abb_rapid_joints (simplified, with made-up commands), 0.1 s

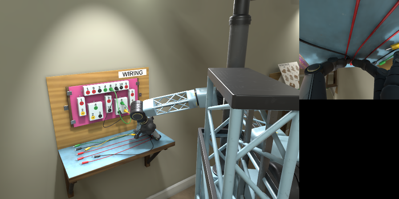R joints -92 77 76 91 -109 90 41, -399 681 750, 21 54 -82, -82 55 16, 12, tips 0 -18 157, 30 125 157, 0 18 160, -30 125 157. Torso joints 336. Base. Camera -245 -458 1342, -14 95 -29, 99 14 -1
MoveAbsJ [-91.9,76.8,76.0,91.0,-109.2,89.6,40.7], v10, fine, tool0;
g_MoveTo 12.3;
Set_thumb [0.0,-17.8,156.7];
Set_index [30.3,124.6,156.9];
Set_middle [0.0,17.7,159.6];
Set_ring [-30.3,124.6,157.0];
Set_torso [335.7];
Set_base [0.0,0.0,0.0];

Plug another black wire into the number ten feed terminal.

MoveAbsJ [-91.8,76.9,75.9,91.0,-109.3,89.5,40.8], v10, fine, tool0;
g_MoveTo 12.4;
Set_thumb [0.0,-15.8,157.7];
Set_index [30.3,124.9,156.7];
Set_middle [0.0,19.5,159.6];
Set_ring [-30.3,124.6,156.5];
